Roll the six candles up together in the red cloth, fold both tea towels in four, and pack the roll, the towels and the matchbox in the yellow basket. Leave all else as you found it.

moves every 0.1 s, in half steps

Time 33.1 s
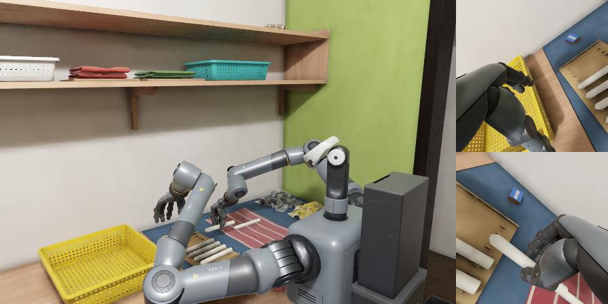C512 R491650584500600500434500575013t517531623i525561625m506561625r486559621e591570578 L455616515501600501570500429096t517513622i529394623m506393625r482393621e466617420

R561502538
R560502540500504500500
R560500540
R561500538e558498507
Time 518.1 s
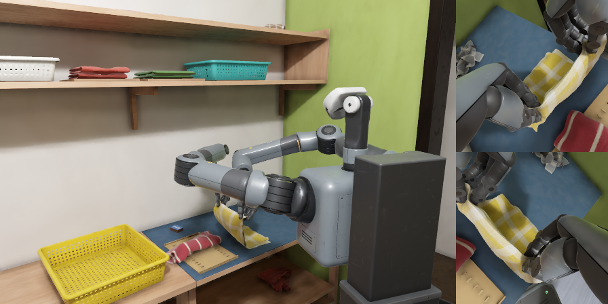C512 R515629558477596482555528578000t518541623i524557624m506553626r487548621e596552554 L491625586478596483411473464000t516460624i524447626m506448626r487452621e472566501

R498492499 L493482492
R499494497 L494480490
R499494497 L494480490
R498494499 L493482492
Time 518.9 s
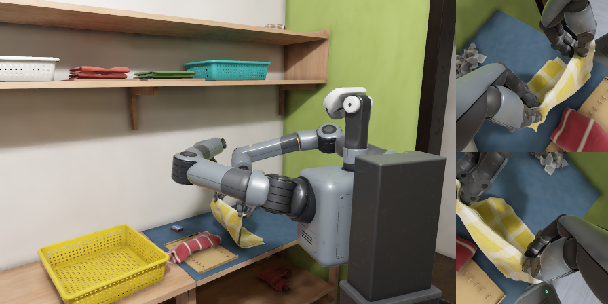C512 R514627558477596482555528578000t518541623i524557624m506553626r487548621e596551554 L489619582478596483411473464000t516460624i524447626m506448626r487452621e471564497

L498496499
hold
R502500501
hold
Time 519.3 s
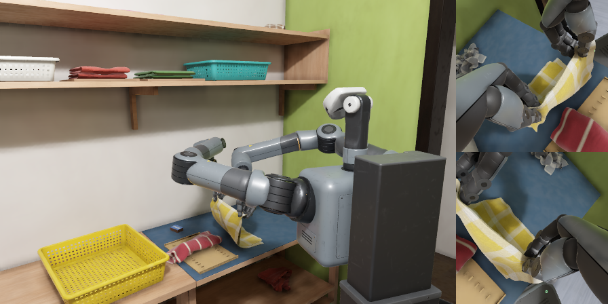C512 R514627558477596482555528578000t518541623i524557624m506553626r487548621e596551554 L489618582478596483411473464000t516460624i524446626m506448626r487452621e471563497

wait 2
R498500499 L502502501
R498502499 L501506503
R498504499 L502514505499500502500
R496506500501500503500 L502518508
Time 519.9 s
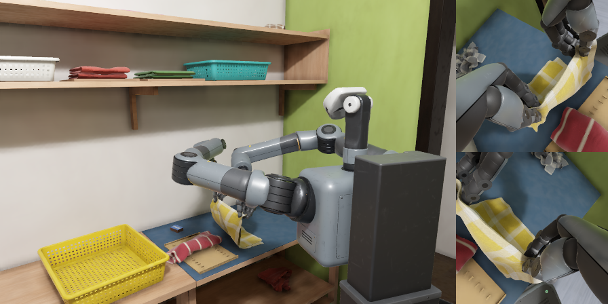C512 R514627557477596482555528578000t518541623i524557624m506553626r487548621e596551554 L489620583477596483411473464000t516460624i524447626m506448626r487452621e471564497

R496508500 L505522512499502502500
R496510500499500502500 L505526512
R496512500 L505528512
R495512502 L505530512501500503500e505506512
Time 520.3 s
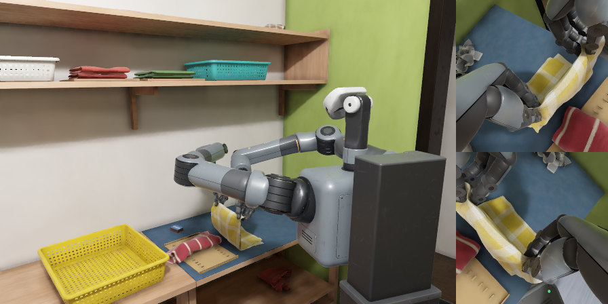C512 R513629558476595482555529578000t518541623i524557624m506553626r487548621e595553554 L490625585477596482411472465000t516460624i524447626m506448626r487452621e472567501

R496514503 L507532513e506508515
R500518504 L508530514e506510517
R503520506502500501500 L507530513501500498500
R505522507 L508528511
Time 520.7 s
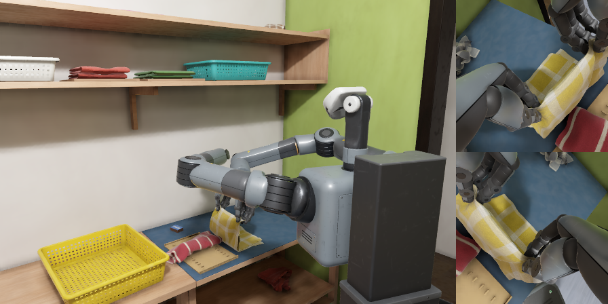C512 R512633558476595482555529578000t518541623i524557624m506553626r487548621e594555554 L491632588476595483411471465000t516460624i524447626m506448626r487452621e473569504

R507524508501500498500 L509526509503500499500
R509524509501500498500 L509526509503500499500
R510524510501500498500 L510524510502500496500
R512524511502500496500 L510522510502500496500
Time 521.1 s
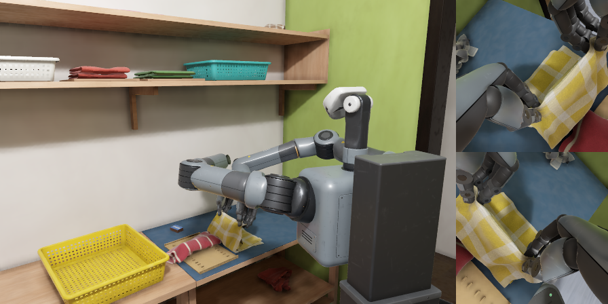C512 R514638560476596483555528579000t518541623i524557624m506553626r487548621e595557555 L493638590477596484411472465000t516460624i524447626m506448626r487452621e474572506

R514524512505500496500 L513522509504500497500
R514524512505500496500 L513522509505500496500
R516524513503500495500 L513522509504500493500
R516524513503500495500 L515522510503500495500
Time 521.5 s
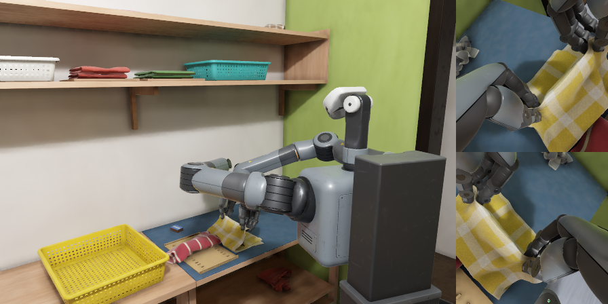C512 R517644563480597485556524580000t518541623i524558624m506553626r487548621e594559555 L496643593481597486410477464000t516460624i524447626m506448626r487452621e475575507

R516524513503500495500 L516522513505500496500
R518522512506500494500 L516520513506500494500
R518520512506500494500 L516520513506500494500
R515518510504500493500 L517520511504500493500
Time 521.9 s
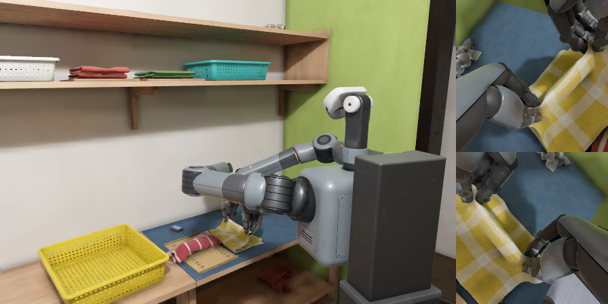C512 R521649566484598488557519580000t518541623i524558624m506553626r487548621e594561556 L499648596485598490409482463000t516460624i524447626m506448626r487452621e476578509

R514518512503500495500 L517522511503500495500e508508514
R514520512505500496500 L516520513505500496500
R515518510505500496500 L516518513505500496500
R516516509503500495500 L514518508503500495500
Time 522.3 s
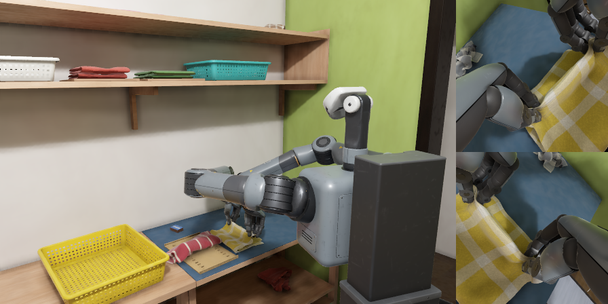C512 R524653569488599491557515581000t518541623i524558624m506553626r487548621e594563556 L502652599488599492408486463000t516460624i524447626m506448626r487452621e478580511

R514516508502500496500 L512516507502500496500
R510516508502500496500 L511514508504500497500
R510514508502500496500 L510514508504500497500
R508512507502500496500 L508512507502500496500
